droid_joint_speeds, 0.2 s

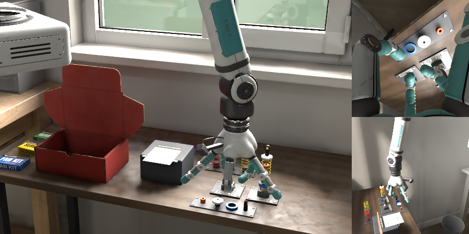R joints 19 68 94 -1 18 -52, 535 -165 67, 0 -1 -100, 82 57 -1, 37, tips 0 -27 133, 112 -36 130, 16 21 132, -16 21 132, -111 -36 131. Torso joints 888. Base. Camera -226 -966 661, 55 75 -36, 81 -59 1

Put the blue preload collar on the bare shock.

[0.00, 0.13, -0.09, 0.00, -0.04, 0.00, 0.76, 0.000, 0.000, 0.000, 0.000, 0.000, 0.000, 0.000, 0.000, 0.000, 0.000, 0.000, 0.000, 0.000, 0.000, 0.000, 0.000, 0.000, 0.000, 0.00]
